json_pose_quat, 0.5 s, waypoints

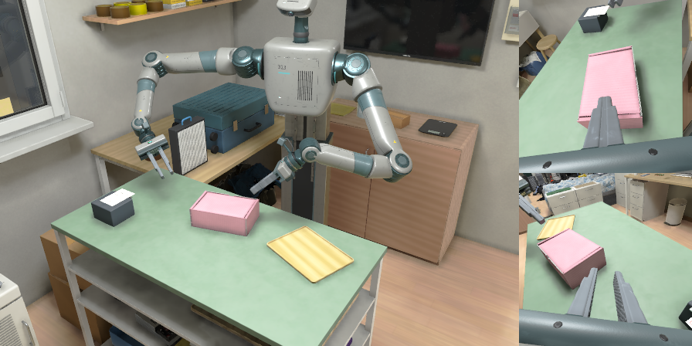R 518 -425 154, 53 70 -48, 67 -69 -27, 29. L 535 -44 154, 21 -74 -64, -98 -14 -16, 0. Base. Camera 1900 463 1000, -83 -30 -47, -33 94 -2
{"right": {"position": [0.518, -0.425, 0.154], "rotation": [0.295, -0.821, -0.261, -0.414], "gripper": 0.029}, "left": {"position": [0.535, -0.044, 0.154], "rotation": [0.220, 0.662, -0.617, 0.364], "gripper": 0.000}, "base": [0.000, 0.000, 0.000]}

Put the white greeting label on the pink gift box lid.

{"right": {"position": [0.523, -0.509, 0.139], "rotation": [0.449, -0.798, 0.157, -0.369]}, "left": {"position": [0.563, -0.052, 0.154], "rotation": [0.237, 0.694, -0.589, 0.339]}}
